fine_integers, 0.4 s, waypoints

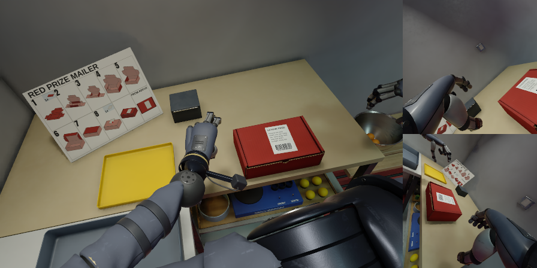R 406 -281 180, 25 22 -94, 69 64 33, 73, tips 15 3 124, 21 90 125, 4 90 125, -13 91 122, -27 92 108. L 471 215 220, 57 -29 -77, -68 35 -64, 73, tips 15 -3 124, 24 -91 126, 7 -90 125, -10 -40 66, -21 -39 59. Base. Camera 39 307 739, 66 -9 -75, -27 -95 -13
40615,-28109,17960,11916,27142,4617,7254,1475,275,12433,2089,9031,12535,360,9026,12537,-1261,9069,12182,-2745,9242,10799,47139,21523,21989,-13829,22720,-8242,7265,1471,-278,12432,2395,-9078,12558,667,-9007,12514,-980,-4020,6566,-2106,-3927,5938,0,0,0

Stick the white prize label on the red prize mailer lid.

40586,-28294,17953,11928,27136,4746,7219,1483,285,12436,2085,8960,12526,365,9047,12539,-1253,9059,12152,-2730,9205,10770,47109,21517,21991,-13828,22718,-8240,7279,1481,-339,12428,2390,-9117,12548,662,-8988,12516,-985,-4020,6566,-2165,-3928,5930,17,0,-2
